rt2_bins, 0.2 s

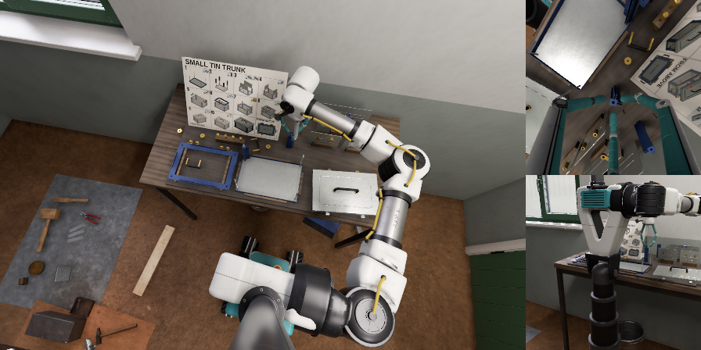R 591 53 134, 0 0 -100, 97 25 0, 33, tips 0 -23 200, 20 11 199, -20 12 199. Base. Camera 44 12 1049, 34 11 -93, 29 -96 0

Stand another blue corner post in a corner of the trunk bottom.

0 129 128 103 128 128 128 207 128 128 128 128 128 128 128 128 128 128 128 128
